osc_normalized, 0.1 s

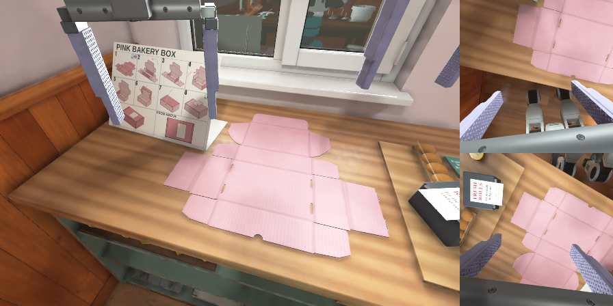R 460 -323 324, 1 0 -100, 4 100 0, 128. L 436 63 298, 0 0 -100, 1 -100 0, 128. Base. Camera 154 -8 455, 75 -7 -66, -9 -100 0

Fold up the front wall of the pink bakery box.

[0.022, 0.047, -0.074, 0.021, -0.020, -0.219, -0.37, -0.027, -0.023, -0.050, -0.006, -0.005, 0.066, -0.41, 0.002, 0.000, 0.001]
